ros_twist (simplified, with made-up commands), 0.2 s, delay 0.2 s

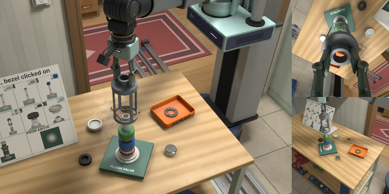R 747 541 371, 0 0 -100, 61 -79 0, 38. Camera 1029 1316 1021, -31 -68 -66, -91 41 1

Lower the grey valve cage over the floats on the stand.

twist: {linear: {x: 0.001, y: 0.001, z: -0.206}, angular: {x: 0.00, y: 0.00, z: 0.00}}
gripper: {position: 0.030}
